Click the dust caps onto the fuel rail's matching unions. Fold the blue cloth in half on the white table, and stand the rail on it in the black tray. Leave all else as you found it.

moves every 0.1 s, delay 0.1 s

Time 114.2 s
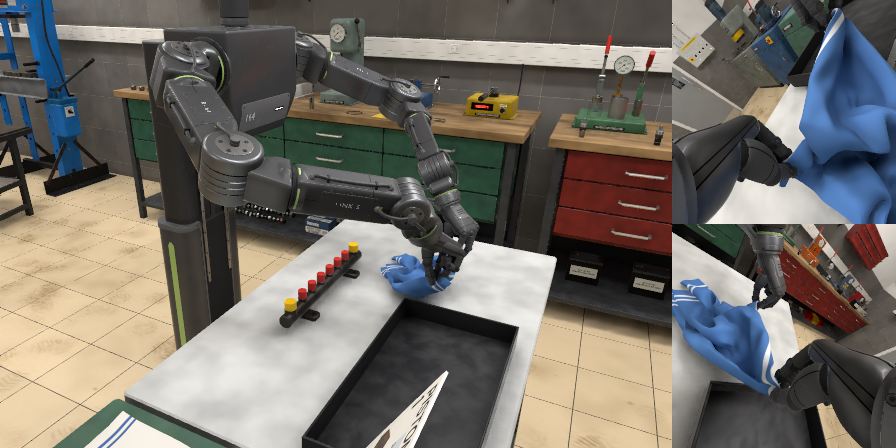C523 R549618467500600501586500551001t513529605i521542605m506542606r492536547l482535543e458557446 L570630515500600500443500582000t512470605i520460605m503461606r492465547l482465543e544558603

hold
Lr500499499
hold
R500494502500502500500 L501492502
R503484506500505499500 L504480505499499500500
R506470509500508499500 L507465509499498499500
R508459513500510499500 L509453513499497499500
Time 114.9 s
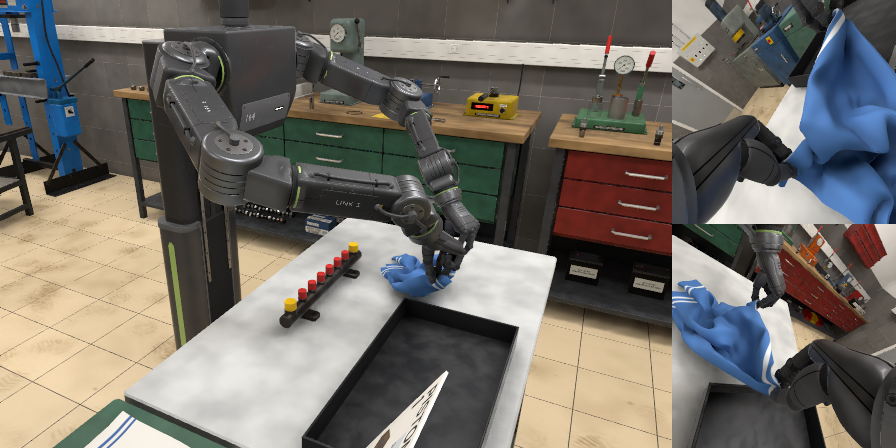C523 R550615467501600501588499548001t513529605i521542605m506542606r492536547l482535543e458555445 L571626515500600500442500582000t512470605i520460605m503461606r492464547l482465543e545555605

R509453515500512499500 L511444515499496499500
R510450516500514498500e508477497 L512441515499496500500
R511449516500514498500 L512440515499496499500
R511449516500514498500 L512440515499496499500e504468516
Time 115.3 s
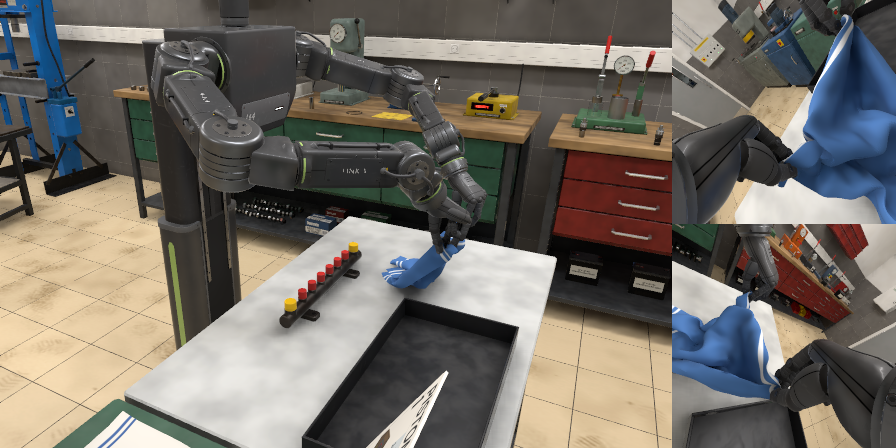C523 R554596473503600500594497533001t512529605i521542605m506542606r492536547l482535543e459547443 L576605521502600498438503579000t512470605i520460605m503461606r492464547l482465543e547546613

R511450517501514499500 L512441516499496499500
R511450518501515498500 L513441517499495499500
R513451519500515498500 L515442519499495499500
R514451521500515498500 L517442520499495499500
